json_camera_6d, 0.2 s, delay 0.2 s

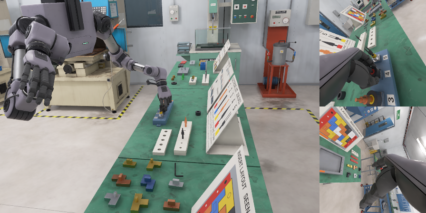R -335 -19 690, -23 96 -15, 68 5 -73, 96, tips 15 -12 123, 26 105 124, 5 106 125, -16 106 122, -40 102 103. L 19 12 1571, 7 92 38, -20 -36 91, 25, tips 15 -29 124, 23 -70 126, 5 -69 125, -11 -40 61, -27 -38 55. Base. Camera 666, -6 -92 -38
{"right": {"position": [-0.335, -0.019, 0.690], "rotation": [0.696, 0.274, 0.664, 0.679, 0.051, -0.732], "gripper": 0.096, "thumb": [0.015, -0.012, 0.123], "index": [0.026, 0.105, 0.124], "middle": [0.005, 0.106, 0.125], "ring": [-0.016, 0.106, 0.122], "little": [-0.040, 0.102, 0.103]}, "left": {"position": [0.019, 0.012, 1.571], "rotation": [-0.977, 0.139, -0.162, -0.203, -0.365, 0.909], "gripper": 0.025, "thumb": [0.015, -0.029, 0.124], "index": [0.023, -0.070, 0.126], "middle": [0.005, -0.069, 0.125], "ring": [-0.011, -0.040, 0.061], "little": [-0.027, -0.038, 0.055]}, "base": [0.000, 0.000, 0.000]}

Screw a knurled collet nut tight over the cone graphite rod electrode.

{"right": {"position": [-0.336, -0.019, 0.690], "rotation": [0.695, 0.274, 0.664, 0.680, 0.050, -0.732], "gripper": 0.096, "thumb": [0.015, -0.012, 0.123], "index": [0.026, 0.105, 0.124], "middle": [0.005, 0.106, 0.125], "ring": [-0.016, 0.106, 0.122], "little": [-0.040, 0.102, 0.103]}, "left": {"position": [0.018, 0.012, 1.570], "rotation": [-0.864, 0.235, -0.445, -0.500, -0.300, 0.812], "gripper": 0.028, "thumb": [0.015, -0.027, 0.124], "index": [0.023, -0.071, 0.126], "middle": [0.005, -0.070, 0.125], "ring": [-0.011, -0.040, 0.063], "little": [-0.027, -0.038, 0.056]}, "base": [0.000, 0.000, 0.001]}
